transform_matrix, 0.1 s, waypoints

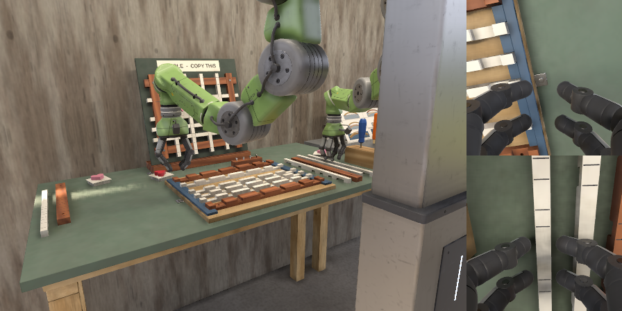R 501 -409 878, 0 0 -100, 1 100 0, 23, tips 18 -20 146, 18 19 147, -18 19 147, -18 -19 147. L 470 305 965, -1 0 -100, 21 98 0, 22, tips 18 19 146, 18 -19 146, -18 -20 146, -18 19 146. Base. Camera -398 591 1210, 85 -48 -24, -50 -87 -3
right matrix: -1.000 0.005 -0.005 0.501 0.005 1.000 0.001 -0.409 0.005 0.001 -1.000 0.878; gripper: 0.023; thumb: 0.018 -0.020 0.146; index: 0.018 0.019 0.147; middle: -0.018 0.019 0.147; ring: -0.018 -0.019 0.147
left matrix: -0.978 0.210 -0.008 0.470 0.210 0.978 -0.002 0.305 0.007 -0.003 -1.000 0.965; gripper: 0.022; thumb: 0.018 0.019 0.146; index: 0.018 -0.019 0.146; middle: -0.018 -0.020 0.146; ring: -0.018 0.019 0.146
base: 0.000 0.000 0.000

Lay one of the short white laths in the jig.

right matrix: -1.000 0.006 -0.004 0.501 0.006 1.000 -0.001 -0.410 0.004 -0.001 -1.000 0.861; gripper: 0.022; thumb: 0.018 -0.019 0.146; index: 0.018 0.018 0.147; middle: -0.018 0.018 0.147; ring: -0.018 -0.018 0.147
left matrix: -0.976 0.218 -0.001 0.470 0.218 0.976 0.001 0.305 0.001 0.001 -1.000 0.965; middle: -0.018 -0.019 0.146
